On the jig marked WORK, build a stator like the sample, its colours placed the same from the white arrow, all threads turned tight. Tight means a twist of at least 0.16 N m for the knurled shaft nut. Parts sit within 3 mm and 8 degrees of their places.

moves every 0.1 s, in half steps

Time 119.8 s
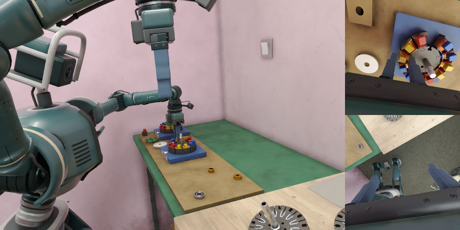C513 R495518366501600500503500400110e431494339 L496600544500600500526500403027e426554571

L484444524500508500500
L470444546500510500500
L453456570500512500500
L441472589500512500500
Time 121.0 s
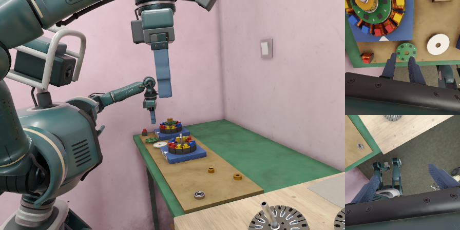C513 R495518366501600500503500400110e431494339 L464591593500600500499500400027e394555572

L441528592500512500500
L442530586500512500500
L449530575502512499500
L461530556503510501500
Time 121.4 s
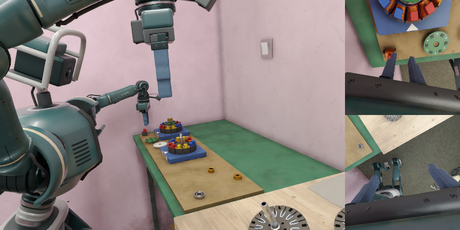C513 R495518366501600500503500400110e431494339 L452597611500600500491500400027e390556571

L473528540503506501500
L486520523500504500500
hold
L501502502
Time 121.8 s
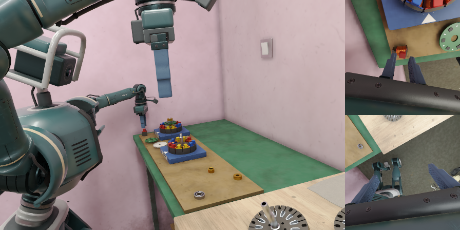C513 R495518366501600500503500400110e431494339 L448601616500600500487500401027e389556571

hold
L500500500
L500506500500498500500
L500518500500494500500
L500526500500492500500
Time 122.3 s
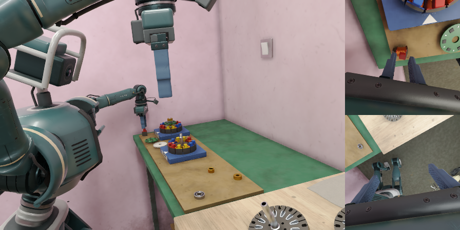C513 R495518366501600500503500400110e431494339 L448603617500600500489500401027e389556571

L500524500
L500516500
L500508500
hold
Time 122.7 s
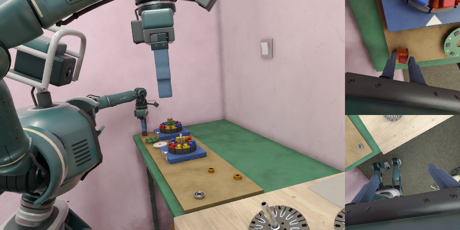C513 R495518366501600500503500400110e431494339 L449607617500600500491500400027e389556571

hold
hold
L500500500500500500473
hold
hold
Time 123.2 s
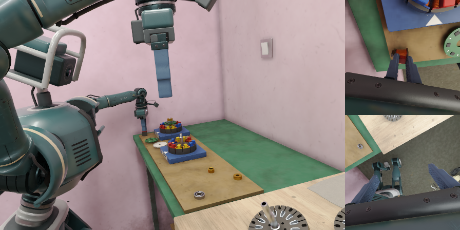C513 R495518366501600500503500400110e431494339 L448607616500600500491500400015e389556571

hold
hold
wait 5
L502494499500498500500
L502486496500494500500
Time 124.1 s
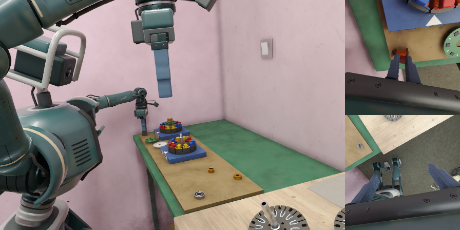C513 R495518366501600500503500400110e431494339 L449606616500600500492500400014e389556571

L511478487500488500500
L522474475502480499500e504504500
L533472462500472500500e508504502
L539472453500468500500e513504502
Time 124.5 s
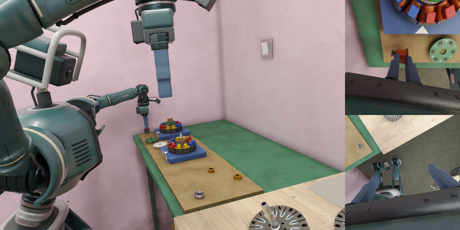C513 R495518366501600500503500400110e431494339 L453601610500600500509500400014e390556571

L541474447500464500500
L542474446500462500500
L542476446500462500500
L546476444500464500500
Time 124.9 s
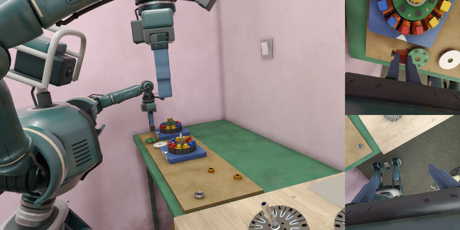C513 R495518366501600500503500400110e431494339 L462596599500600501535501406014e393556572

L544478445500464500500
L544478445500462500500
L544478445498462501500
L546478444500462500500
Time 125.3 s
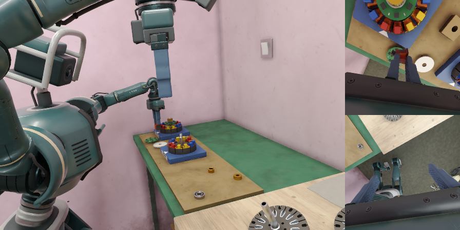C513 R495518366501600500503500400110e431494339 L472591587499600501558501419014e399555573

L545480443500462500500
L543482444500462500500
L544482445499462498500
L544482445499464498500
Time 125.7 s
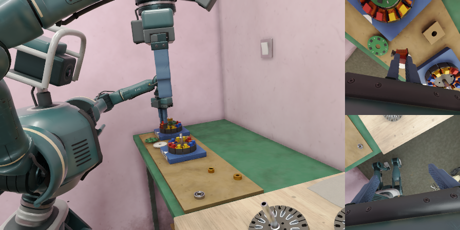C513 R495518366501600500503500400110e431494339 L481587576500600501578500438014e408554573

L546482444500462500500
L546484444500462500500
L546486444500462500500
L545486443500464500500
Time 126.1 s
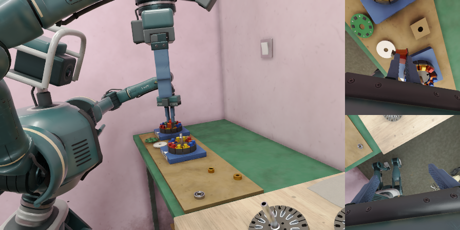C513 R495518366501600500503500400110e431494339 L490584564500600501592501461014e418552572

L545486443500464500500e549486489
L546488444500462500500e548480487
L546488444499462498500e552482485
L545492443499462498500e551488484
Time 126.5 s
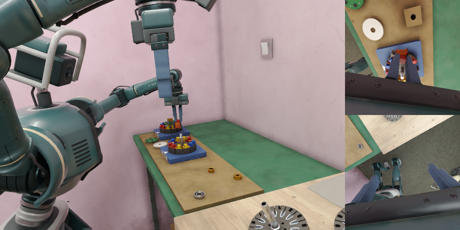C513 R495518366501600500503500400110e431494339 L500582552500600500599500487014e429549570

L545496443500462500500e556494480
L546498444500462500500e557496478
L546506444500464500500e549492477
L544516445499464498500e545496478
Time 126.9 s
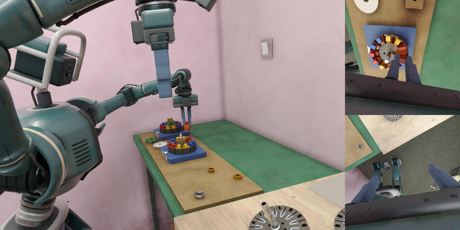C513 R495518366501600500503500400110e431494338 L508582541500600500599500510014e440547565

L534528456500468500500
L519544477500478500500
L507546491500488500500
L502538499
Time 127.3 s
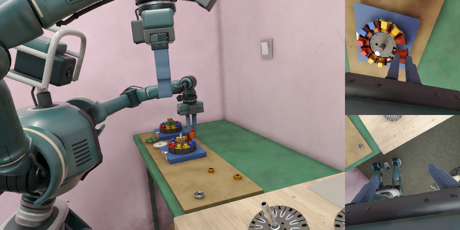C513 R495518366501600500503500400110e431494339 L513591535500600500596500528014e445549563

L500524500
hold
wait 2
L500500500
L498506501
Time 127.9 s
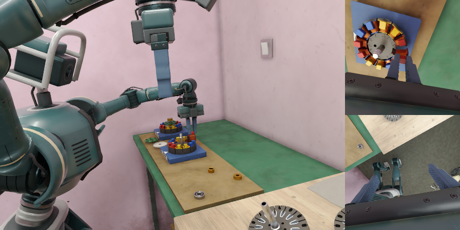C513 R495518366501600500503500400110e431494339 L513593535500600500596500527014e444550563

L498510501
L500512500
L500510500
L500510500
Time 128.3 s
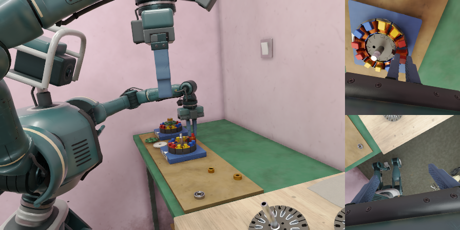C513 R495518366501600500503500400110e431494339 L513595535500600500596500527014e444551563

L500510500
L500512500
L500512500
L500512500
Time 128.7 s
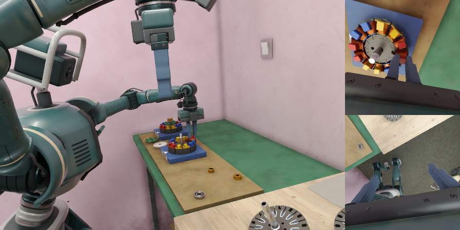C513 R495518366501600500503500400110e431494339 L513598535500600500596500527014e444552563

L500510500
L500510500
L500510500
L500512500
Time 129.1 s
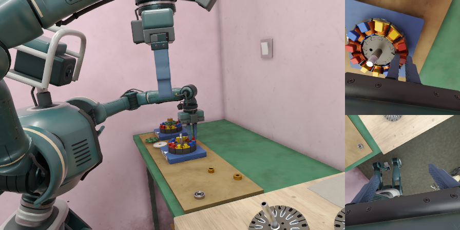C513 R495518366501600500503500400110e431494339 L513600535500600500596500527014e444553563

L500508500
hold
hold
L500502500502500499538
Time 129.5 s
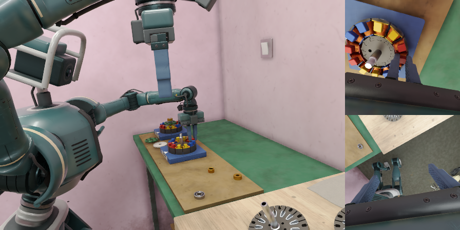C513 R495518366501600500503500400110e431494339 L513601535500600500596500527014e444553564

hold
L500500500500500500500
hold
hold
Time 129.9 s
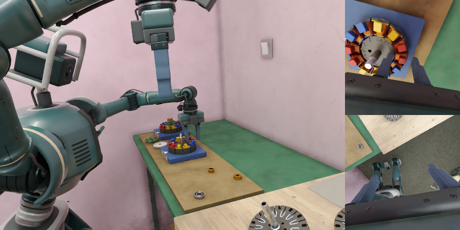C513 R495518366501600500503500400110e431494339 L513601535500600500596500527042e444553564

hold
hold
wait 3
L499494498
L499482498
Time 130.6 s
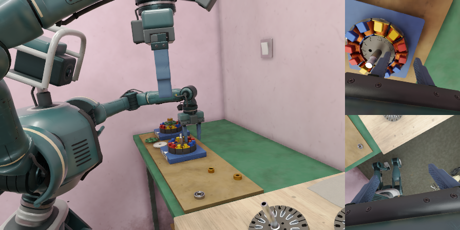C513 R495518366501600500503500400110e431494339 L513600535500600500596500527052e444553564

L500462500
L500442500500502500500
L490426506500508500500
L477418516500514500500
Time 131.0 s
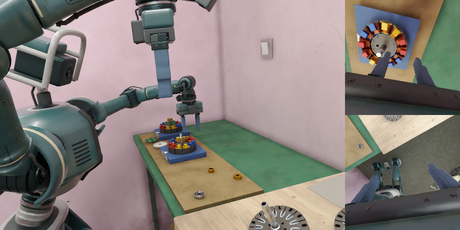C513 R495518366501600500503500400110e431494339 L511587536500600500597500524052e444550563

L456434531500516500500
L435470544500516500500
L423506554500516500500
L423530554500516500500
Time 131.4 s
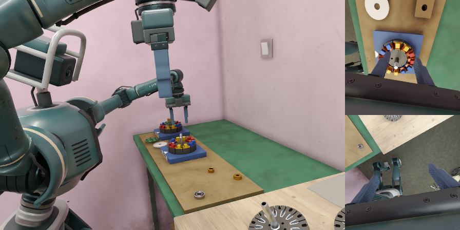C513 R495518366501600500503500400110e431494339 L498583545501600501599499512052e432549569

L427546549500518500500
L430556547499518503500
L433560547499516503500
L436564545500516500500
